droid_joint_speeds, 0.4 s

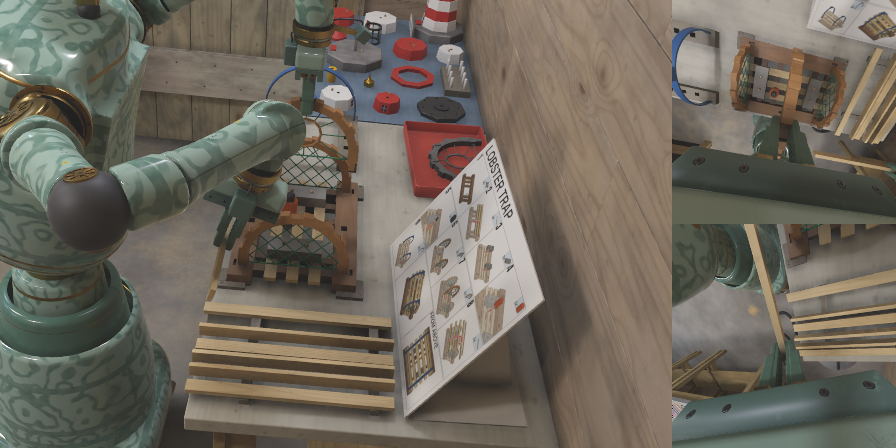R joints 135 61 -113 120 -101 121 -75, 379 -280 206, -31 0 -95, 95 0 -31, 7. L joints 131 14 -95 88 -100 114 37, 479 19 286, 0 1 -100, 0 -100 -1, 13. Torso joints 227. Base. Camera 506 -1212 956, 3 80 -60, 100 3 9

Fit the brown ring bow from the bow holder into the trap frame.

[0.00, 0.01, 0.00, 0.00, 0.00, 0.00, -0.01, 1.00, -0.39, 0.01, -0.10, 0.25, -0.21, -0.38, 0.38, 1.00, 0.000, 0.000, 0.000, 0.000]
